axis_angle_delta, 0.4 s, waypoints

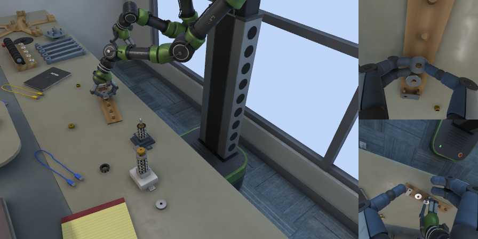R 322 -339 172, 0 0 -100, -43 90 0, 46, tips 0 -32 129, 12 31 130, -12 31 130. L 499 -226 28, 0 0 -100, 99 -13 0, 24, tips 0 20 129, 12 -20 130, -12 -21 130. Base. Camera 908 947 848, -46 -62 -63, -81 59 1

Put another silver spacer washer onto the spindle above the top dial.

right position: 0.0 -0.1 0.0; gripper: 4.5; thumb: 0.0 0.0 0.0; middle: 0.0 0.0 0.0
left position: 0.4 6.8 5.4; rotation: 0.00 0.00 1.00 6.4; gripper: 0.9; thumb: 0.0 -0.3 -0.1; index: 0.0 0.2 -0.1; middle: 0.0 0.4 -0.1
base: 0.0 0.0 0.0
